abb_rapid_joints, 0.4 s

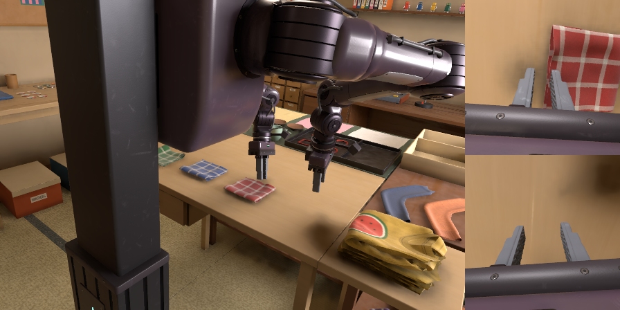R joints 82 32 -107 93 -64 -16 49, 502 -124 871, 17 1 -99, -97 -19 -17, 45. L joints 73 11 -108 41 -67 26 36, 530 93 806, -26 -28 -92, -96 -1 28, 20. Torso joints 797. Base. Camera -387 -456 1332, 74 55 -39, 62 -78 6
T_ROB_R: MoveAbsJ [82.3,31.8,-107.2,93.3,-63.7,-16.3,49.1], vmax, fine, tool0;
T_ROB_R: g_MoveTo 45.4;
T_ROB_L: MoveAbsJ [72.6,10.7,-107.6,40.8,-67.3,25.7,35.7], vmax, fine, tool0;
T_ROB_L: g_MoveTo 19.8;
Set_torso [797.4];
Set_base [0.0,0.0,0.0];

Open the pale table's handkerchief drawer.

T_ROB_R: MoveAbsJ [82.1,31.7,-107.3,93.1,-63.4,-16.4,48.9], vmax, fine, tool0;
T_ROB_L: MoveAbsJ [75.9,17.7,-105.2,56.7,-64.9,14.6,42.9], vmax, fine, tool0;
Set_torso [799.7];
Set_base [0.0,0.2,0.0];
